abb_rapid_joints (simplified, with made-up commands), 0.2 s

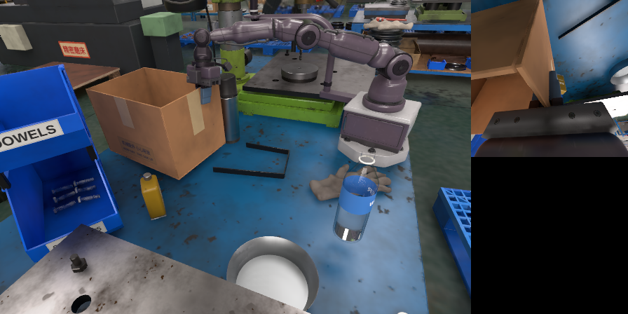R joints 49 65 -4 28 13 82 -56, 407 -442 248, 18 4 -98, -7 100 2, 4. Camera 976 161 591, -62 -53 -57, -62 78 -6
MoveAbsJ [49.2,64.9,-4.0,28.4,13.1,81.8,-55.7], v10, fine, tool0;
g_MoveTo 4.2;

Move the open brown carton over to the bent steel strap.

MoveAbsJ [49.1,64.3,-4.1,28.3,13.0,81.3,-55.8], v40, fine, tool0;
g_MoveTo 0.0;
